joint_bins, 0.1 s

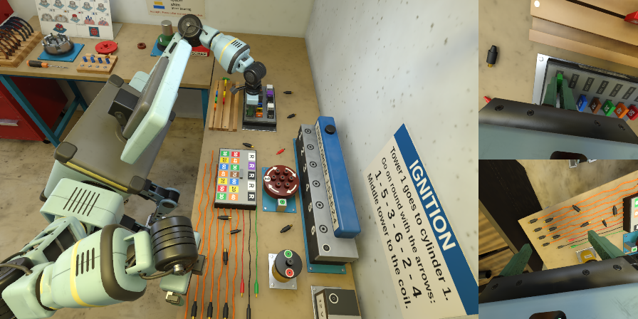R joints 21 132 40 91 132 -104 27, 440 -373 268, 0 0 -100, 0 100 0, 110. L joints 8 130 23 103 123 -74 34, 494 388 67, 1 0 -100, -14 99 0, 8. Torso joints 271. Base. Camera 543 -495 912, -5 58 -81, 98 17 6

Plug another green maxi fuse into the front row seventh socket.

128 128 128 128 128 128 128 255 126 128 127 129 126 131 129 0 128 128 128 128
